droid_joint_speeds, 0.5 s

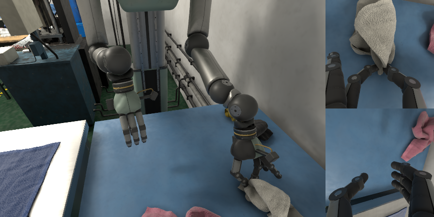R joints 1 2 -14 110 -9 -89 15, 526 -126 981, 37 6 -93, 92 14 37, 50, tips 0 -35 145, 23 32 146, 0 33 147, -23 33 146. L joints 22 -11 4 64 25 -54 70, 690 205 877, 47 7 -88, 11 -99 -2, 3, tips 0 15 144, 23 -89 140, 0 -6 147, -23 -88 140. Torso joints 936. Base. Camera 904 -99 1378, -77 14 -62, 19 98 -2

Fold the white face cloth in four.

[0.00, 0.00, 0.00, -0.01, 0.00, 0.00, 0.00, 0.60, 0.000, 0.000, 0.000, 0.000, 0.000, 0.000, 0.000, 0.000, 0.000, 0.000, 0.000, 0.000, -0.32, 0.06, -0.14, 0.70, -0.16, -0.25, 0.14, 1.00, 0.000, 0.000, 0.000, 0.000, 0.000, 0.000, 0.000, 0.000, 0.000, 0.000, 0.020, 0.009, 0.001, 0.000, 0.000, 0.000]
